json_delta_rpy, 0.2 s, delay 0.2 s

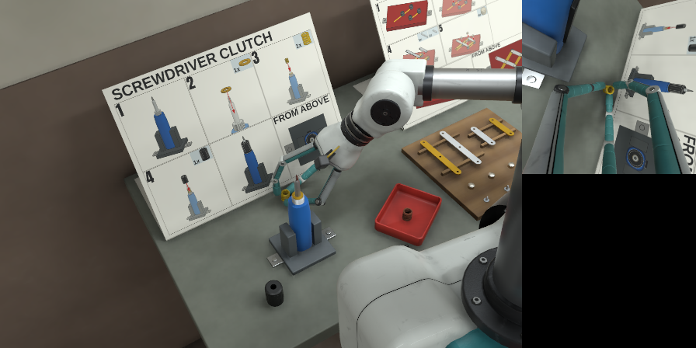R 552 -7 16, 27 56 -78, 95 -3 31, 16, tips 0 -15 199, 13 7 199, -12 8 200. Camera -134 211 816, 68 -17 -71, -34 -93 -10

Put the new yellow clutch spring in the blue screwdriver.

{"arm": {"grip": 0.00, "thumb": {"thumb_x": 0.0, "thumb_y": -0.6, "thumb_z": 0.9}, "index": {"index_x": 2.1, "index_y": 1.1, "index_z": 1.3}, "middle": {"middle_x": -2.2, "middle_y": 0.8, "middle_z": 0.6}}}
